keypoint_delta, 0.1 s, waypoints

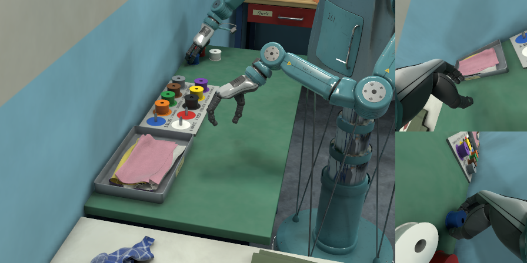R 4 893 2176, -36 91 19, -47 0 -88, 44, tips 15 16 125, 21 75 126, 4 75 126. L 92 770 1426, -12 99 -5, 93 13 33, 50, tips 15 -15 124, 21 -79 125, 4 -79 125. Base. Camera 917, 1 49 87, 100 -2 0

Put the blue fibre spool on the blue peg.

R500500500493500486507500514t500501500i500498500m501500500 L498500499498499500506501503t500500500m500500500 B500500500
